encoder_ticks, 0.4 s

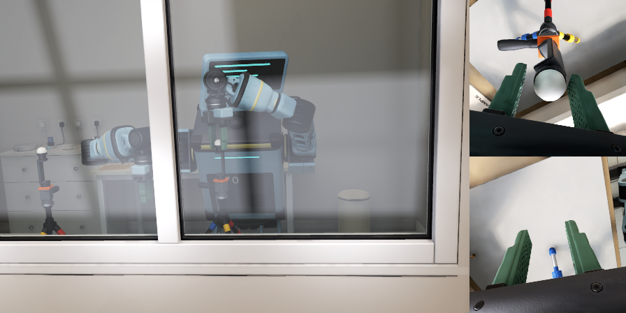R joints 131 62 -80 120 -78 103 -24, 433 -288 217, 0 -1 -100, -99 10 0, 38. L joints 149 2 -74 69 110 -114 -150, 475 -23 399, 0 0 -100, 70 71 1, 46. Torso joints 327. Base. Camera 2051 221 643, -98 -12 -17, -11 99 -4
3540,2748,1133,3414,1162,3222,1777,38,3741,2072,1201,2829,3301,754,341,46,327,0,0,2048

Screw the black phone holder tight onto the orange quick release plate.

3539,2748,1132,3414,1161,3221,1777,38,3750,2079,1183,2832,3316,766,335,43,327,0,0,2048
